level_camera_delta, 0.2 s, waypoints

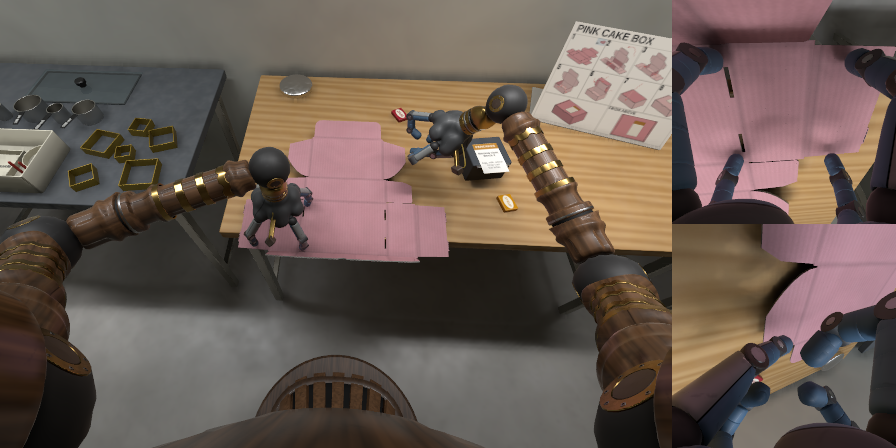R 231 711 671, -52 81 28, -60 -58 56, 14, tips 0 0 178, 34 0 132, 0 34 132, -34 0 132. L -154 781 467, -7 99 14, -74 4 -67, 166, tips 0 93 179, 93 1 178, 0 -93 179, -93 0 179. Base. Camera 810, 0 86 51, 100 0 0

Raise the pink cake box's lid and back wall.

R489520594502501499499t500501499i500500501m500499501r500500500 L499503501508500500499t500500501i499499501m500501500r500500500 B500500500
